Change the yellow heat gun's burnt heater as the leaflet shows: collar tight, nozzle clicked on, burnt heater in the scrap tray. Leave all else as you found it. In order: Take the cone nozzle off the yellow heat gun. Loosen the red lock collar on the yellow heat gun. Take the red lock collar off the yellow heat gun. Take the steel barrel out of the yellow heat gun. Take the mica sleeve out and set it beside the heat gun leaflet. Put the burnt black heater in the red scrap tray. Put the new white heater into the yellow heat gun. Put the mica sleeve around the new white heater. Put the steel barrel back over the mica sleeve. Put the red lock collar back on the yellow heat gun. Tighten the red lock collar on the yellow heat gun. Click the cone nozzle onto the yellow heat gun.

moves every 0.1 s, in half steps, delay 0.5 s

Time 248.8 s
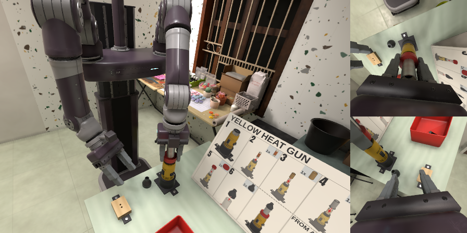C531 R474618343564573475464500407057e434507365 L507607356500600499600500501045e501501405

L500500502502610502500
L500500502502610502500
L500500502502612502500
L500500502504612501500
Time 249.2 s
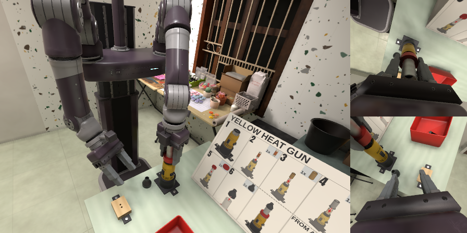C531 R474618343564573475464500407057e434507365 L507607356501600499561499420045e501501405

L500500502504610501500
L500500502502610502500
L500500502502604500500
L500500502502566500500
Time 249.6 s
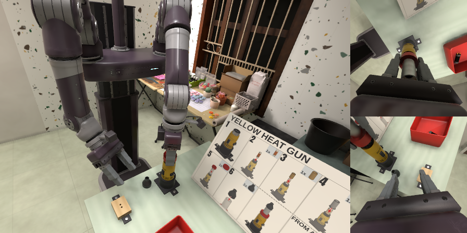C531 R474618343564573475464500407057e434507365 L507607356501600499494499400045e501501405

hold
hold
hold
L500500502502500500510
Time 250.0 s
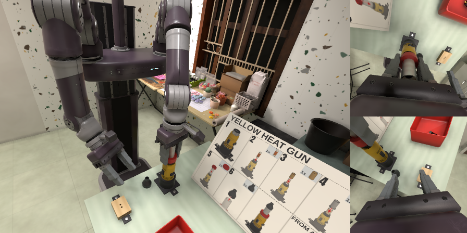C531 R474618343564573475464500407057e434507365 L507607356500600499422499437045e501501405

hold
L500498502
hold
L501496504500474500500
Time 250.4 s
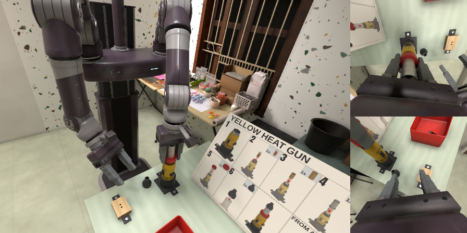C531 R474618343564573475464500407057e434507365 L507607356500600499407500462045e501501405

L501498504500432498500
L501498504500400498500
L500498502500390498500
L500498502498390498500
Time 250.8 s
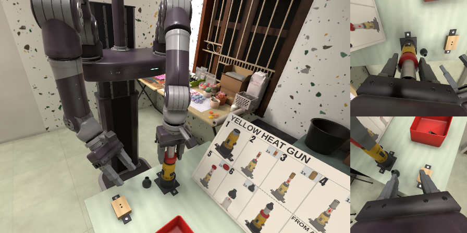C531 R474618343564573475464500407057e434507365 L507607355500600500407500462055e501501405

L501498504498390498500
L501498504500390498500
L500498502500388500500
L500498502500388500500
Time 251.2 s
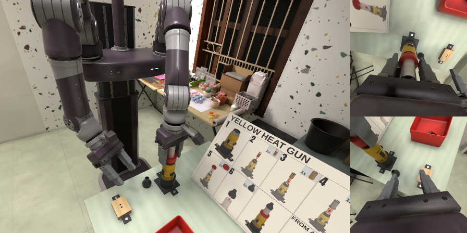C531 R474618343564573475464500407057e434507365 L507607356500600500432501427055e501501405

L501498504500390498500
L501498504500390498500
L500498502500390498500
L500498502500390498500
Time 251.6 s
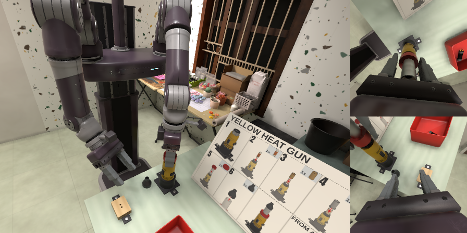C531 R474618343564573475464500407057e434507365 L507607356500600500517500401055e501501405

L498500502500390498500
L501498504498388500500
L501498504498388500500
L500498502500390498500
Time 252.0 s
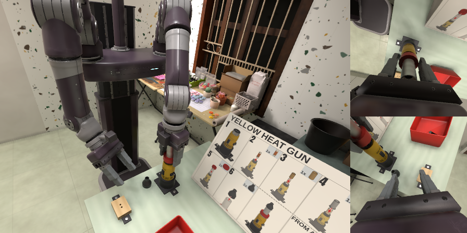C531 R474618343564573475464500407057e434507365 L507607356500600500578500437055e501501405

L500498502500390498500
L500498502500390498500
L501498504498390498500
L501498504498390498500
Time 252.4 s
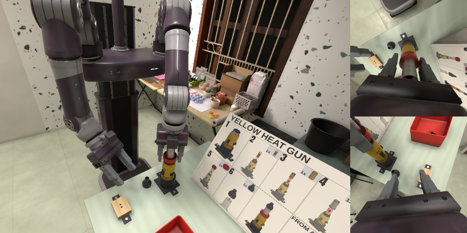C531 R474618343564573475464500407057e434507365 L507607356500600500599500515055e501502405

L500498502498390500500
L500498502500390500500
L500498502500388498500
L500498502500388498500
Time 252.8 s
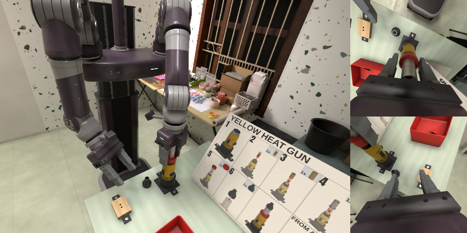C531 R474618343564573475464500407057e434507365 L507607356501600501557499582055e501502405

L501498504498390498500
L501498504498390498500
L501498504500390498500
L501498504500414500500
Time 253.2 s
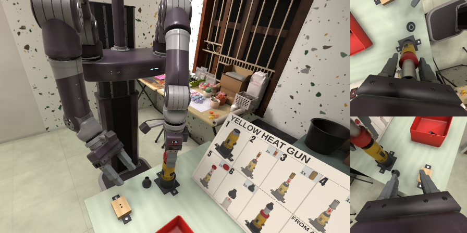C531 R474618343564573475464500407057e434507365 L507607356500600500479500598055e501502405

L500498502500458500500
hold
hold
L499498504500500500460
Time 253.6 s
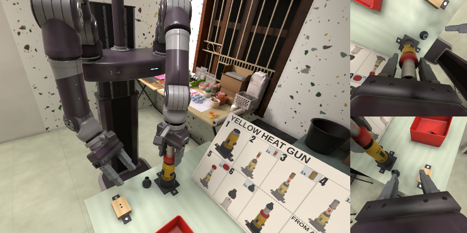C531 R474618343564573475464500407057e434507365 L507607356500600500414500550055e501502405

L501498504500500500460
L501498504500500500490
L501498504500500500490
L501498504500526500490
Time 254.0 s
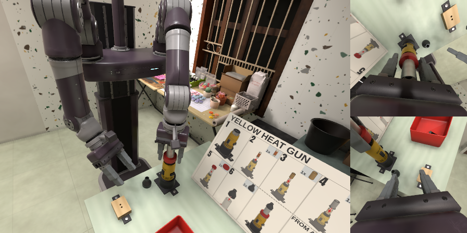C531 R474618343564573475464500407057e434507365 L507607356500600500401500513055e501502405

L501498504500568500500
L501500504500600502500
L501500504500610502500
L501500504500610502500
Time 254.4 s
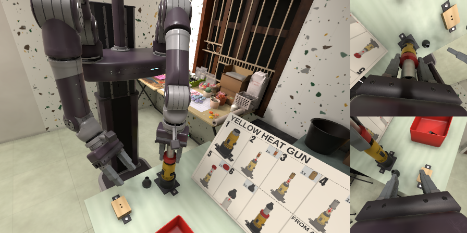C531 R474618343564573475464500407057e434507365 L507607356500600500401500513045e501502405

L501500504500610502500
L501500504503610504500
L500500502503610504500
L500500502503610504500
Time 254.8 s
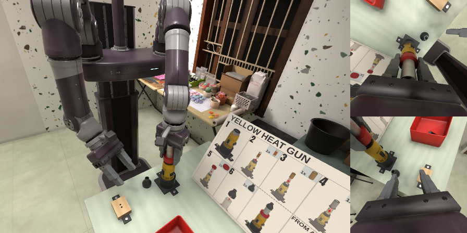C531 R474618343564573475464500407057e434507365 L507607356501600500428501570045e501502405

L500500502503612504500
L500500502504612501500
L500500502502610502500
L500500502502610502500
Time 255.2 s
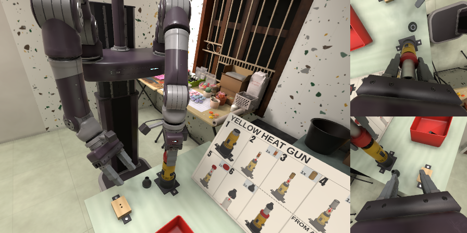C531 R474618343564573475464500407057e434507365 L507607356501600499492501600045e501501406

L500500502502610502500
L500500502502610502500
L500500502502612502500
L500500500502612502500
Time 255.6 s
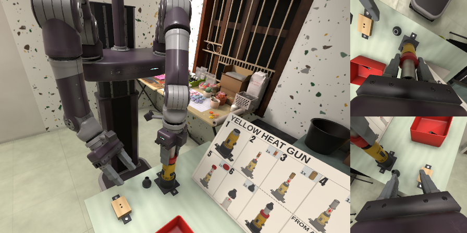C531 R474618343564573475464500407057e434507365 L507607356500600499568501574045e501502406

L500500500502610502500
L500498500502610502500
L498498500502610502500
L498498502502612502500
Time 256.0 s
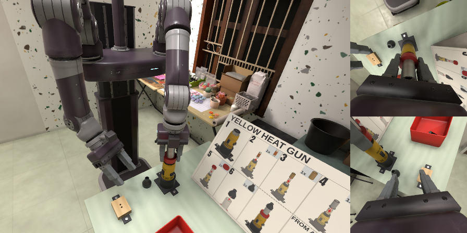C531 R474618343564573475464500407057e434507365 L507607356500600499600500490045e501502406

L498500502502612502500
L498500502502610502500
L498500502504610501500
L498498502504612501500
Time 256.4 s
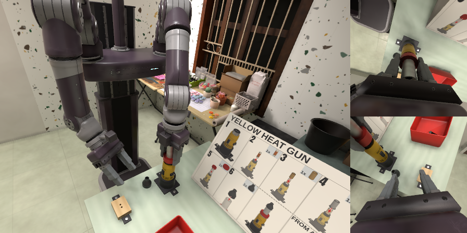C531 R474618343564573475464500407057e434507365 L507607356501600499569499427045e501502406

L498498502504610501500
L498498502504610501500
L499498504502612502500
L499498504502586500500
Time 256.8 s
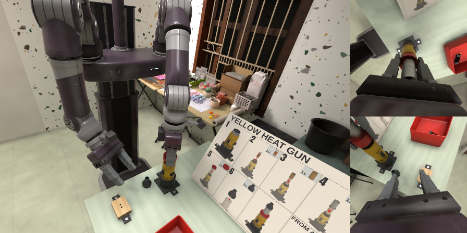C531 R474618343564573475464500407057e434507365 L507607356501600499493499400045e501502406

L499498504502542500500
hold
hold
L499498504502500500510
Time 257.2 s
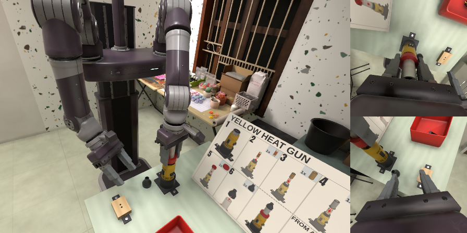C531 R474618343564573475464500407057e434507365 L507607356500600499422500437045e501502406

hold
L500498502
hold
L503498504500492500500
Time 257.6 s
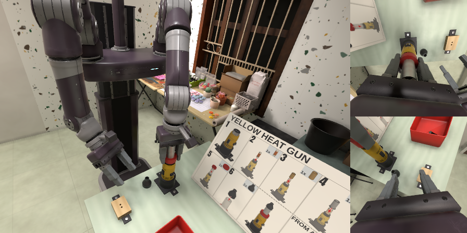C531 R474618343564573475464500407057e434507365 L507607356500600499407500462045e501502406

L501498504500454500500
L500498502500412498500
L500498502500392498500
L500498502500390498500
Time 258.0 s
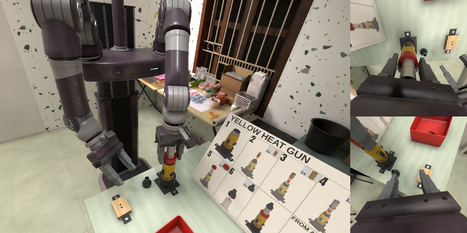C531 R474618343564573475464500407057e434507365 L507607356500600500407500463055e501502406

L501498504500390498500
L501498504498390498500
L501498504498388498500
L500498502500388498500
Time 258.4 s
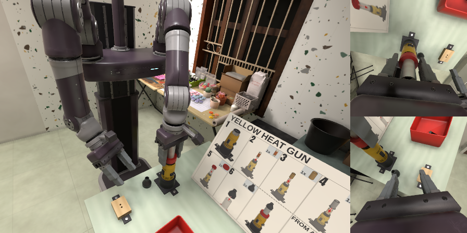C531 R474618343564573475464500407057e434507365 L507607356500600500432501427055e501502406

L500498502500390500500
L500498502500390500500
L501498504500390498500
L501498504500390498500
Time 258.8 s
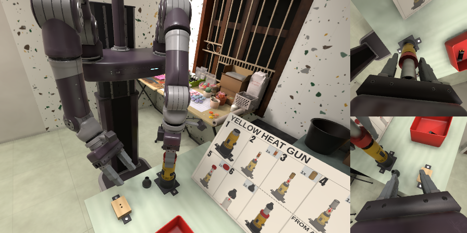C531 R474618343564573475464500407057e434507365 L507607356500600500507500400055e501502406

L501498504500390498500
L500498502500390498500
L500498502498390500500
L500498502498388500500
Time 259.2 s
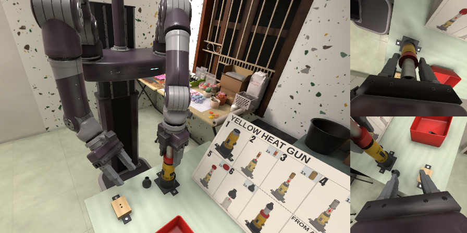C531 R474618343564573475464500407057e434507365 L507607356500600500578500437055e501502406

L501498504500388498500
L499498504500390498500
L500498502500390498500
L500498502498390498500
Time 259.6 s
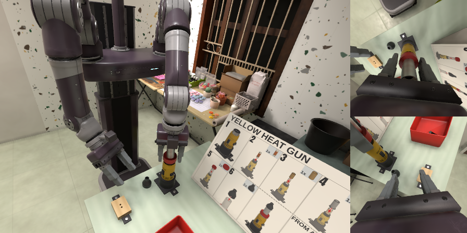C531 R474618343564573475464500407057e434507365 L507607356501600500599499514055e501503406

L500498502498390498500
L501498504498390500500
L501498504500390500500
L500498502500388498500
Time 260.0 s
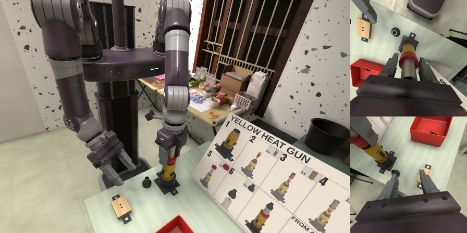C531 R474618343564573475464500407057e434507365 L507607356500600500557499582055e501502406

L500498502500388498500
L500498502498390498500
L500498502498390498500
L500498502500398498500
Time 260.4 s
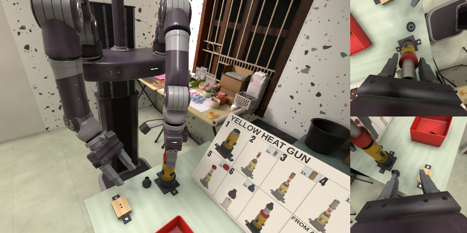C531 R474618343564573475464500407057e434507365 L507607356500600500469500595055e501502406

L501498504500436500500
L500498502500476500500
L500498502
L500498502500500500460
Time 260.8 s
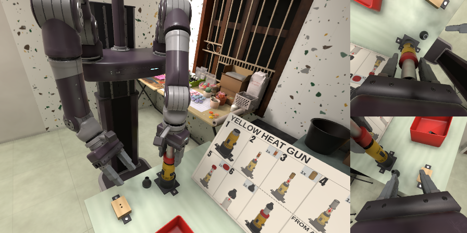C531 R474618343564573475464500407057e434507365 L507607356500600500414500550055e501503406

L501498504498502500460
L501498504498502500460
L501498504500500500490
L501498504500506500490
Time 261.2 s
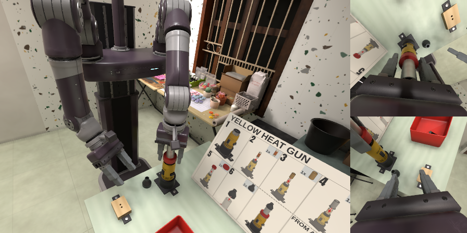C531 R474618343564573475464500407057e434507365 L507607356500600501401500513055e501503406

L501498504500546500490
L501498504500588500500
L501498504500606502500
L501498504500610502500
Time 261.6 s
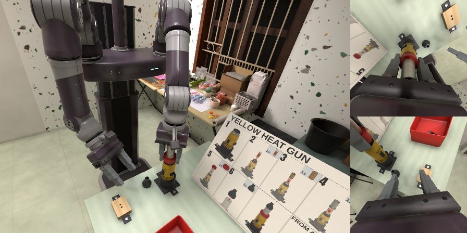C531 R474618343564573475464500407057e434507365 L507607356500600500401500514045e501503406

L501498504500612502500
L501498504500610502500
L500498502502610502500
L500498502503610504500
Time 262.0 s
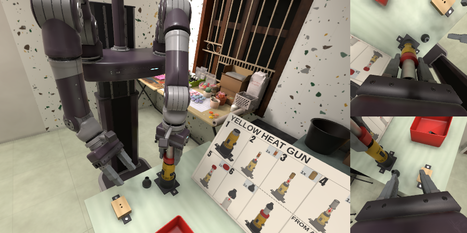C531 R474618343564573475464500407057e434507365 L507608356500600500416500554045e501503406

L500498502503610504500
L500498502502612502500
L500498502502612502500
L500498502504610501500
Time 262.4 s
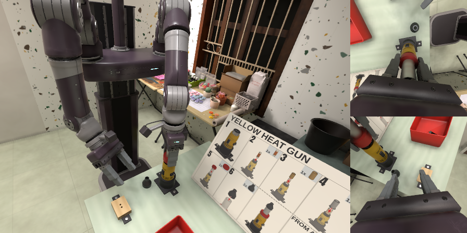C531 R474618343564573475464500407057e434507365 L507608356501600499492501600045e501502406

L500498502504610501500
L500498502502610502500
L500498502502610500500
L500498502502612500500
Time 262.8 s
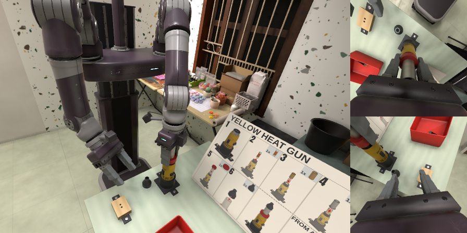C531 R474618343564573475464500407057e434507365 L507608356500600499560501580045e501502406

L500498502502612502500
L500498502502610502500
L500498502502610502500
L500498502502612502500
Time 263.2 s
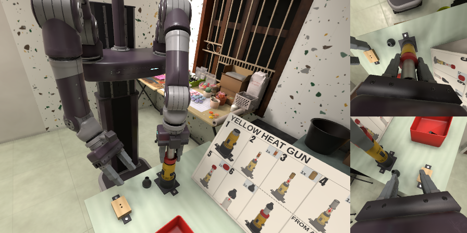C531 R474618343564573475464500407057e434507365 L507608356500600500599500511045e501503406

L498498502502612502500
L498498502502610502500
L498498502502610502500
L498498502504610501500
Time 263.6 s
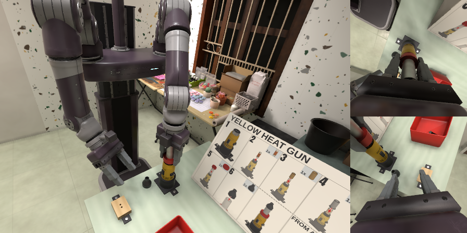C531 R474618343564573475464500407057e434507365 L507608356501600499569499427045e501503406

L498498502504610501500
L498498502504612501500
L498498502504612501500
L499498504502604502500
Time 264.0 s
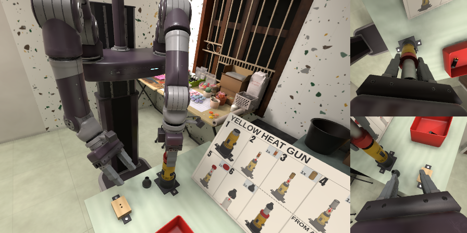C531 R474618343564573475464500407057e434507365 L507608356501600499504499400045e501502406

L501498504502564500500
L501498504502524500500
hold
hold
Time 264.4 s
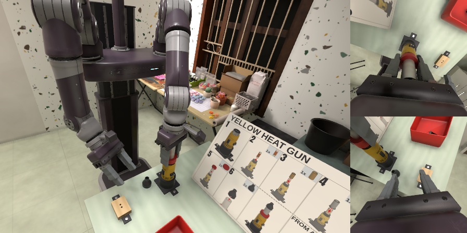C531 R474618343564573475464500407057e434507365 L507608356500600499429499430045e501503406

L501498504502498500510
hold
hold
hold
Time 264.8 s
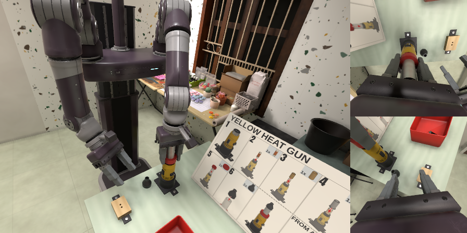C531 R474618343564573475464500407057e434507365 L507608356500600499407500462045e501503406

L500498502500494500500
L500498502500462500500
L500498502500428498500
L501498504500410498500
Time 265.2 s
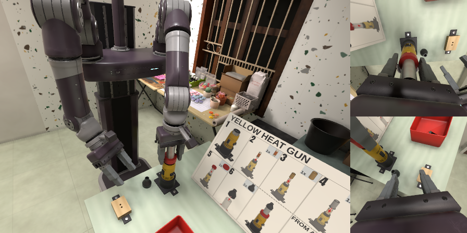C531 R474618343564573475464500407057e434507365 L507608356500600500408500462055e501503406

L499498504500406498500
L501498504500406498500
L500498502498406498500
L500498502498406498500
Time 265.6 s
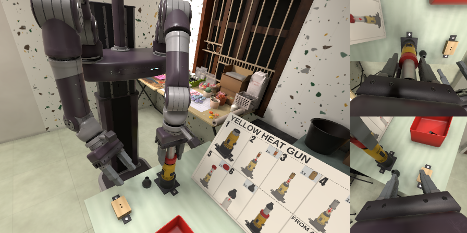C531 R474618343564573475464500407057e434507365 L507608356500600500416500445055e501503406

L500498502500406500500
L500498502500406500500
L501498504500406498500
L501498504500406498500
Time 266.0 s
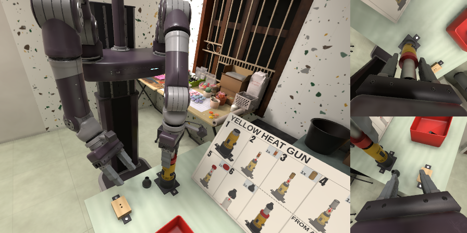C531 R474618343564573475464500407057e434507365 L507608356500600500471501404055e501503406

L500498502500414500500
L500498502500446500500
L501498504500480500500
hold
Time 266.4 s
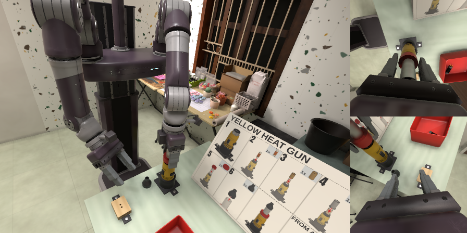C531 R474618343564573475464500407057e434507365 L507608356500600500547500412055e501503406

L500498502500500500460
L500498502500500500460
L500498502498502500460
L500498502498502500490
